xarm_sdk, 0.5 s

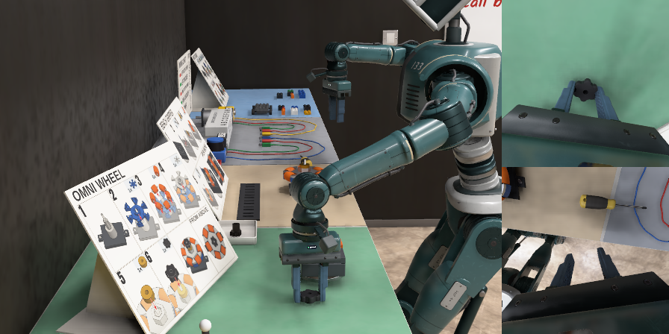R 340 -366 1020, 0 1 -100, 49 -87 -1, 44. L 351 662 864, 0 0 -100, 97 25 0, 38. Base. Camera 258 1963 1454, 15 -96 -25, -99 -15 -2
right.set_servo_cartesian([340.0, -365.5, 1019.9, -179.6, 0.1, 29.2])
right.set_gripper_position(339)
left.set_servo_cartesian([351.5, 661.5, 864.0, -180.0, 0.3, 104.5])
left.set_gripper_position(291)
base.move(0.0, 0.0, 0.0)

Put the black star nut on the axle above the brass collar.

right.set_servo_cartesian([339.8, -365.4, 1020.2, -179.6, 0.1, 29.2])
left.set_servo_cartesian([352.0, 661.3, 890.8, -180.0, 0.0, 104.7])
left.set_gripper_position(206)
base.move(-0.1, 0.1, 0.0)
